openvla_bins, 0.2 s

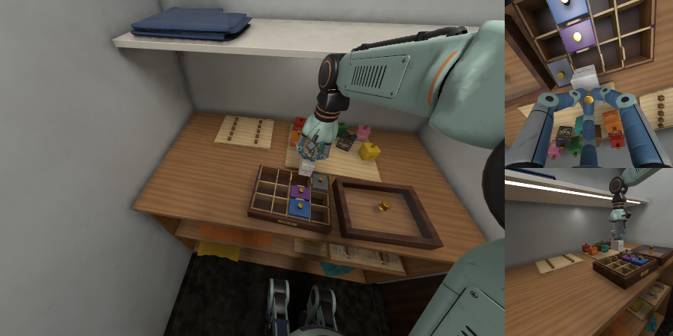R 188 -42 549, 0 62 79, -49 -68 54, 8, tips 0 -13 146, 10 6 146, -10 6 146. Base. Camera 560, 0 -62 -78

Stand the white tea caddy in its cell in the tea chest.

97 132 125 128 126 125 0 128 128 128 128 128 128 128 128 128 128 128 128
